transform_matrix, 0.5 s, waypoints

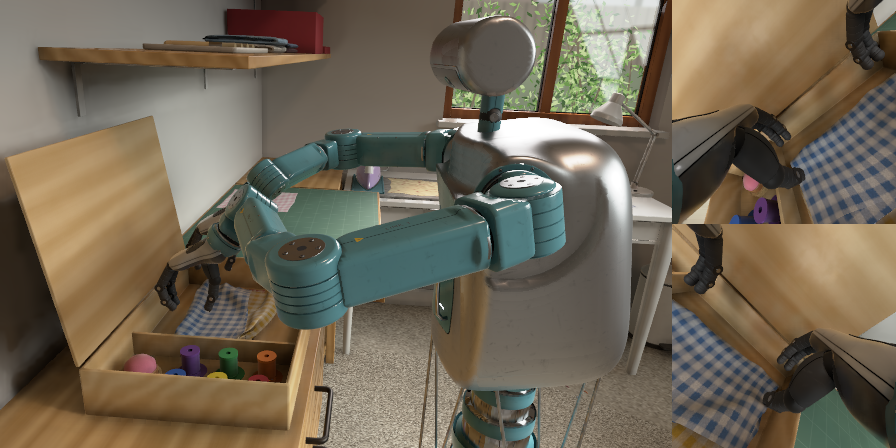R 627 -88 85, 7 1 -100, 99 8 7, 47, tips 15 16 124, 24 78 126, 6 78 125. L 612 93 84, 6 0 -100, -99 -9 -6, 47, tips 15 -16 124, 24 -77 125, 6 -78 126. Base. Camera 297 902 532, 6 -94 -32, -100 -8 4
right matrix: -0.085 0.994 0.068 0.627 0.996 0.085 0.006 -0.088 0.000 0.069 -0.998 0.085; gripper: 0.047; thumb: 0.015 0.016 0.124; index: 0.024 0.078 0.126; middle: 0.006 0.078 0.125
left matrix: 0.085 -0.994 0.062 0.612 -0.996 -0.085 0.002 0.093 0.003 -0.062 -0.998 0.084; gripper: 0.047; thumb: 0.015 -0.016 0.124; index: 0.024 -0.077 0.125; middle: 0.006 -0.078 0.126
base: 0.000 0.000 0.000

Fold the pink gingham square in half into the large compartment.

right matrix: -0.018 0.968 0.251 0.522 1.000 0.017 0.005 -0.092 0.001 0.251 -0.968 0.150
left matrix: 0.016 -0.967 0.253 0.519 -1.000 -0.016 0.003 0.097 0.001 -0.253 -0.967 0.150; gripper: 0.048; index: 0.024 -0.078 0.125; middle: 0.006 -0.079 0.125
